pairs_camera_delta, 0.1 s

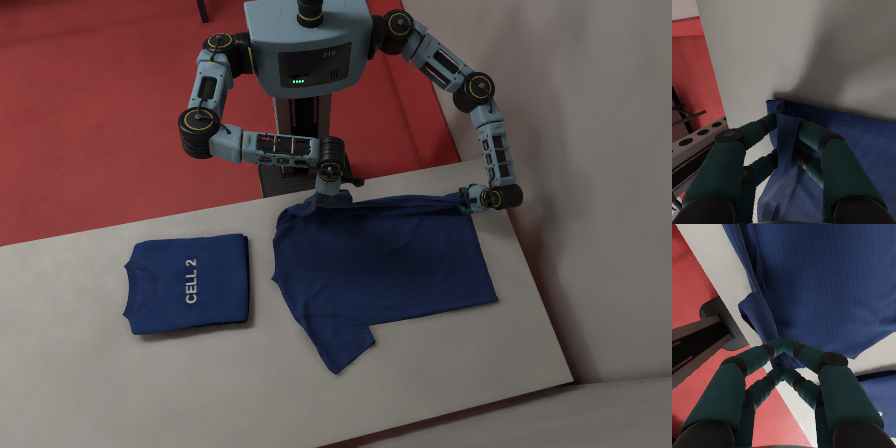R -23 -81 1280, -5 37 93, -19 91 -37, 0, tips 19 -4 130, 19 5 131, -19 5 131, -19 -6 133. L 413 -80 1474, -26 -2 97, 19 98 7, 0, tips 19 4 131, 19 -10 133, -19 1 129, -19 14 130. Base. Camera 1362, 5 -37 -93

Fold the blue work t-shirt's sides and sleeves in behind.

R: position x=+4 y=+29 z=-1 rotation rx=-0.4 ry=-0.5 rz=-1.2 grip=+1 thumb thumb_x=+0 thumb_y=+23 thumb_z=-15 index index_x=+0 index_y=-36 index_z=-27 middle middle_x=+0 middle_y=-35 middle_z=-26 ring ring_x=+0 ring_y=+39 ring_z=-29 | L: position x=+0 y=+0 z=+0 rotation rx=+0.1 ry=+0.0 rz=+0.0 thumb thumb_x=+0 thumb_y=-26 thumb_z=-17 index index_x=+0 index_y=+40 index_z=-29 middle middle_x=+0 middle_y=+28 middle_z=-23 ring ring_x=+0 ring_y=-31 ring_z=-19 | base forward=+0 left=+0 turn_left=+0.0
